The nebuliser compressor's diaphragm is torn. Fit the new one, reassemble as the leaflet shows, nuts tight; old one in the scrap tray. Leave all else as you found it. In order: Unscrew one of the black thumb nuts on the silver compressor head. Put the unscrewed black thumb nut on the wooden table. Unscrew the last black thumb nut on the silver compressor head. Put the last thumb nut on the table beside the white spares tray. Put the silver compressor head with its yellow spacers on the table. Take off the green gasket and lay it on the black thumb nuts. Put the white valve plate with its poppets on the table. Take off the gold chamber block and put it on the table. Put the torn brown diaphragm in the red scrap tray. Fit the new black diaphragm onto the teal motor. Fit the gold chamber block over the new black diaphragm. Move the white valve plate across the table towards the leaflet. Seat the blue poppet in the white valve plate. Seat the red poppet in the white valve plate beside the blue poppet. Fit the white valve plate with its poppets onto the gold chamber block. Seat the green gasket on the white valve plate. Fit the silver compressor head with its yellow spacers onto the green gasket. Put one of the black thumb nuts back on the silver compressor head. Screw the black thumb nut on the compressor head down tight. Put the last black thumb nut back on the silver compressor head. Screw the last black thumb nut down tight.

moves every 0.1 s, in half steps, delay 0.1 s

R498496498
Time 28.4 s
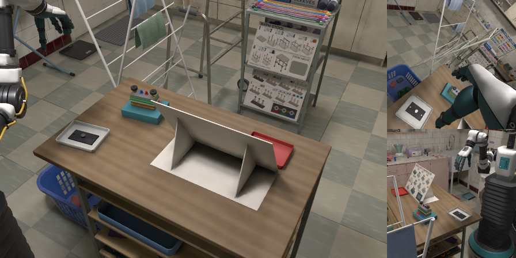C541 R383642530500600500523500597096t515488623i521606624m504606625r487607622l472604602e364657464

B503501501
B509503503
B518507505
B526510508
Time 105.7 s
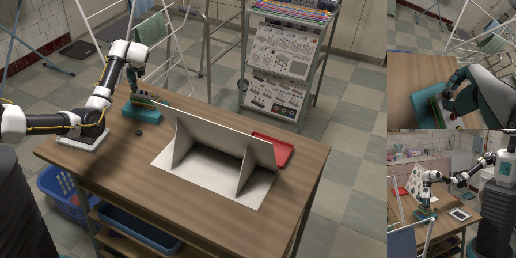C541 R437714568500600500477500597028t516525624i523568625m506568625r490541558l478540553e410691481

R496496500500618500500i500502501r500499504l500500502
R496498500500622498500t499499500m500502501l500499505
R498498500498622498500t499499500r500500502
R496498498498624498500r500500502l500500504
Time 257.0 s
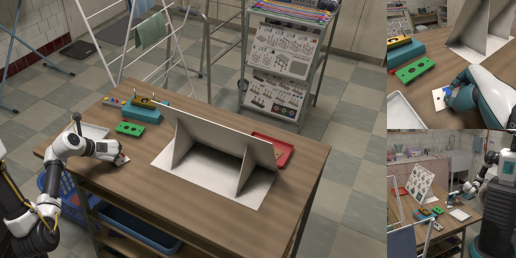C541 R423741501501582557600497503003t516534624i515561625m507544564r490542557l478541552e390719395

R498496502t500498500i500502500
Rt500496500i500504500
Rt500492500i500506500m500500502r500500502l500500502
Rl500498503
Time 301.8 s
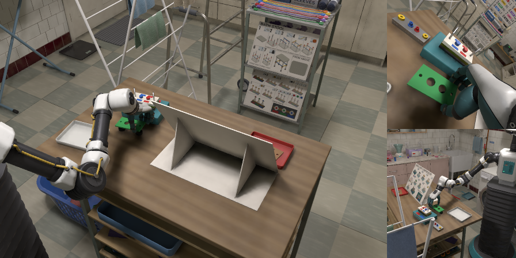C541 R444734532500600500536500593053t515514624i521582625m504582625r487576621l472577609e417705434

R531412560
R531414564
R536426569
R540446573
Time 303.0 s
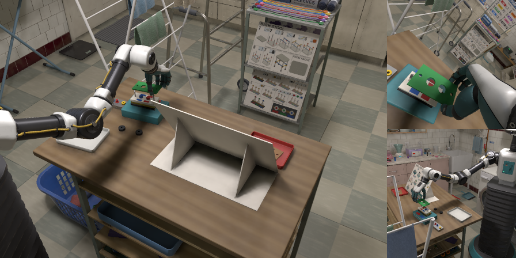C541 R459712560498600498536502593053t515514624i521582625m504582625r487576621l472577609e410685474

R490502501502500502500
R484504501
R480506502504500504500
R482506501
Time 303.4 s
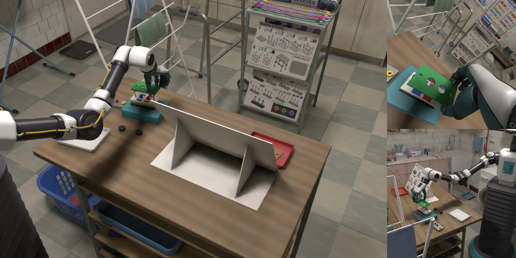C541 R458713561498600499536501593053t515514624i521582625m504582625r487576621l472577609e410687473

R490502499
R494502498
R496506498
R498508498
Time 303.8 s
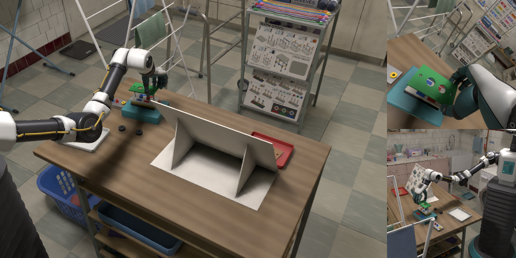C541 R456714561497600501536500593053t515514624i521582625m504582625r487576621l472577609e409688472

R498506498
R498502498
hold
hold
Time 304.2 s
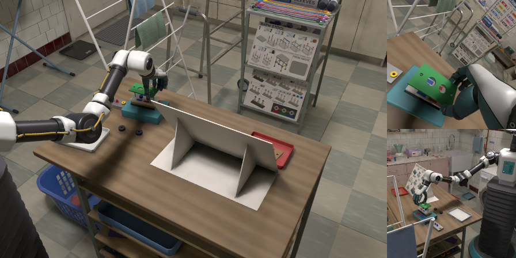C541 R456716561496600501536501593053t515514624i521582625m504582625r487576621l472577609e409689472

hold
hold
R498494496
hold
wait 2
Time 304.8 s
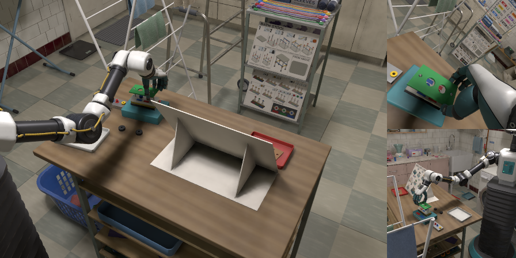C541 R456716561497600501536501593053t515514624i521582625m504582625r487576621l472577609e409689472

R498504496
R498514496
R498528498
R498534498
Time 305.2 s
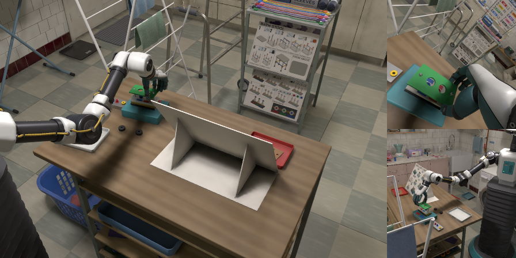C541 R456718561497600501536500593053t515514624i521582625m504582625r487576621l472577609e409690472

R498532498
R498530496t500518497i500490499m501494499
R498522496t500501500i500498500m500499500
R498506498t500488501i500506500m500507501r500501500l500501500
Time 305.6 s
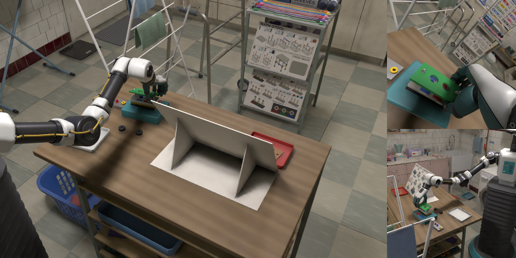C541 R456724561497600501536500593036t516525623i521576625m504576624r487576621l472577609e408691471

Rt500486501i500508500m499509501r500504500l500504500
Rt500488501i500509500m499511502r500506500l500506500
Rt500491500m500510501r500511500l500511500
Rt500495500m500504500
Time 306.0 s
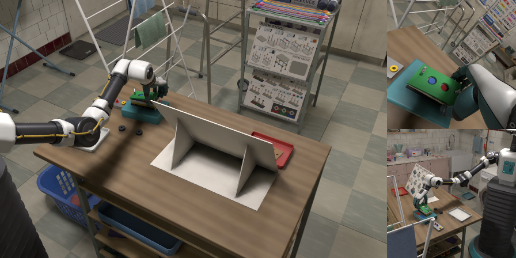C541 R456726561497600501536500593058t515511624i521584625m503584625r487579621l472581609e408692471

Rl501504500
Rl501501500
hold
hold
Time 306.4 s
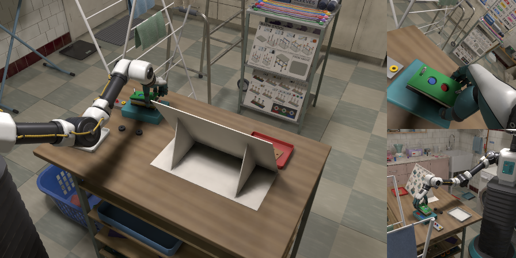C541 R456725561497600501536501593066t515506624i521587625m503588625r487588621l472589609e408692471

hold
R498480496t500497500i500503500m501502500r500503500l500503499
R498464496
R498442498
R498432498
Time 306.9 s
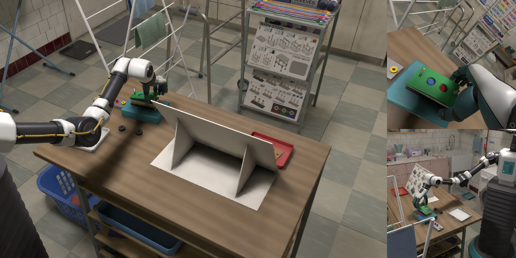C541 R456723561497600501536500593070t515504624i521589625m504589625r487590621l473592608e408691471

R498436498
R496454498
R496474498
R498488498
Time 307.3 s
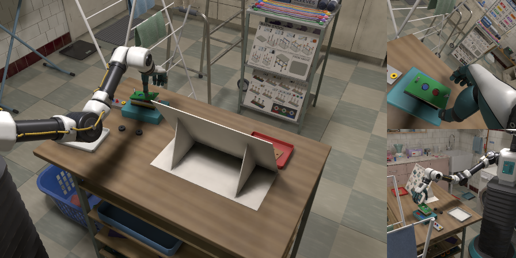C541 R456711561497600501536500593072t515503624i521590625m504590625r487590621l473593608e409688473

hold
hold
R491496489
R482496479
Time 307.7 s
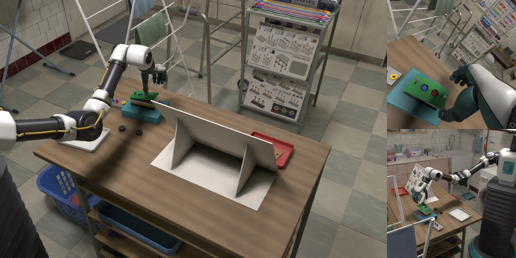C541 R456710561497600501536501593072t515503624i521590625m504590625r487590621l473593608e410687473

R476500470
R476506470
R482518479
R491528489
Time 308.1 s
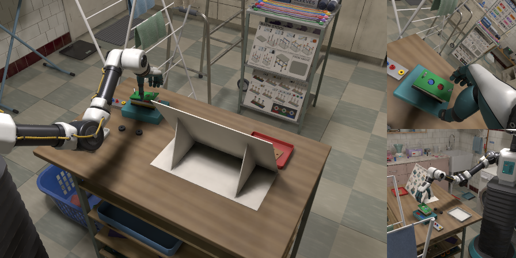C541 R452712556497600501536500593072t515503624i521590625m504590625r487590621l473593608e411692467

R496528496
R498526498
R496520498
R498516498
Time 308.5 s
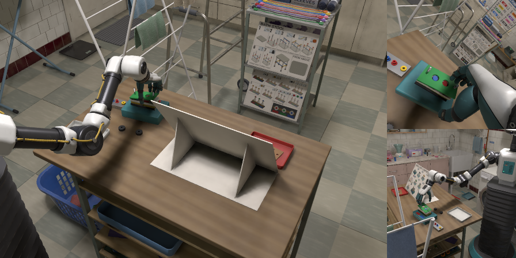C541 R451718555497600501536500593072t515503624i521590625m504590625r487590621l473593608e410695465

R498510498
R498512496
hold
hold
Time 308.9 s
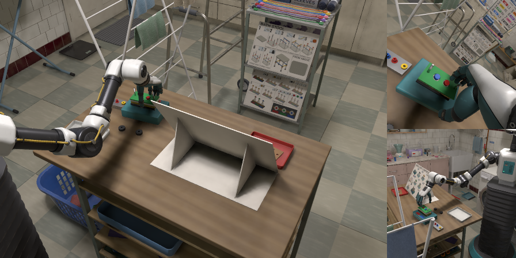C541 R451721555497600501536501593072t515503624i521590625m504590625r487590621l473593608e410696464

R498494498
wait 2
R498488498
R498478498
R498464498
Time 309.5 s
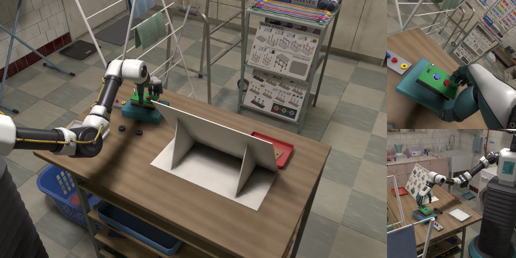C541 R451721555496600501536501593072t515503624i521590625m504590625r487590621l473593608e410696464

R498456498
R498460498
R498470498
R496482498
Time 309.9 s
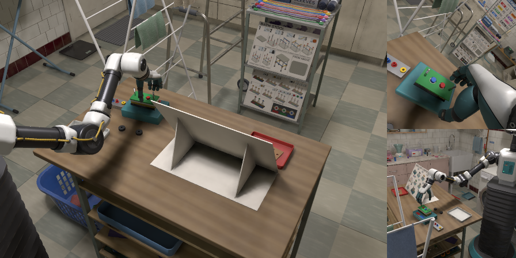C541 R451714555497600501536500593072t515503624i521590625m504590625r487590621l473593608e411694465

hold
hold
hold
R498484498
R496470498t500506500i500495500m500495500r500495500l500495501
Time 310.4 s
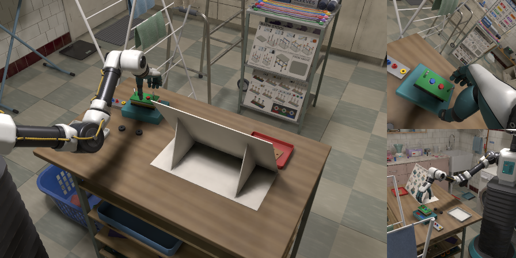C541 R451712555497600501536500593072t515503624i521590625m504590625r487590621l473593608e411693466

R490456503
R479454510t500502500i500499500m499500500r500495500l500496501
R450470528t500512500i500494500m500497500r500498500
R423494544500500498500t500501500i500499500m500500501
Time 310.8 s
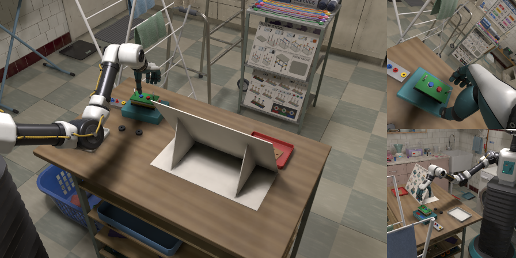C541 R449705556496600501536500593063t515508624i521586625m504586625r487586621l473588609e410691469

R404514554498500496500t500512499i500493500m500496500
R396520558t500496500i500501500m500499500
R400532556500500496500
R408544551500500496500i500503500
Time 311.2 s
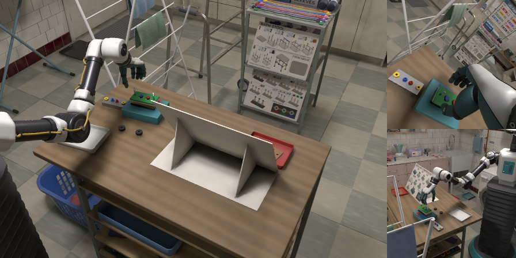C541 R432707567498600500536501593051t515516624i521581625m504584625r487585621l473587609e396693479

R423568542
R441584535
R454596526
R463588519
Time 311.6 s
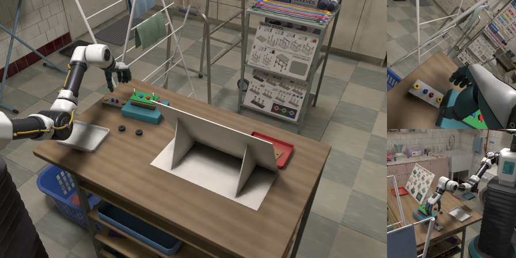C541 R416720577499600499536501593059t515510624i521584625m504584625r487585621l473587609e382695483

R477554508
R490518501
R498498498
hold
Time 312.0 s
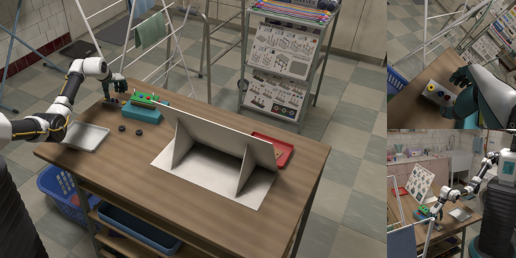C541 R412733580499600499536501593059t515510624i521584625m504584625r487585621l473587609e378697482

hold
hold
R500524500
R500550500500502498500
R500552498
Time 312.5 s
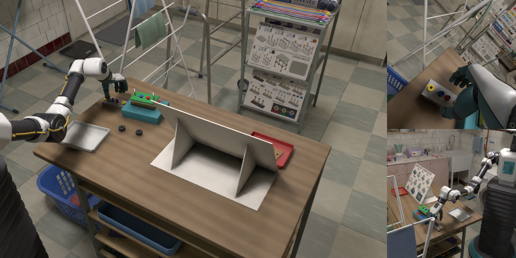C541 R412735580500600500536500593059t515510624i521584625m504584625r487585621l473587609e378697482

R498534498
R498514498
hold
hold
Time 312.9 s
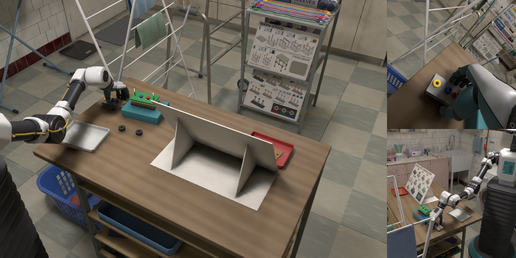C541 R412743580500600499537501593059t515510624i521584625m504584625r487585621l473587609e377698482

Rt500506500i500495500m500494500r500494500l500495500
Rm500490500r500489500l500489500
Ri500495500m500495500r500495500
R498496498t500504500i500495500m500495500r500495500l500498499
